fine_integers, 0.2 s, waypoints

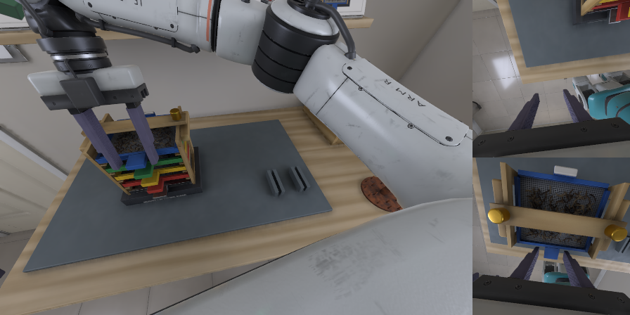R 411 103 200, -24 4 -97, -14 -99 0, 62. L 280 339 171, -23 3 -97, -14 -99 0, 62. Base. Camera 143 -26 452, 61 -22 -76, -33 -94 0
41086,10282,20009,-30911,2233,3826,6219,27974,33860,17101,-30966,2251,3724,6219,0,0,0

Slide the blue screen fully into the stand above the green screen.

40851,10366,21508,-30907,2239,3846,6219,27980,33888,17081,-30971,2250,3697,6219,-14,0,2
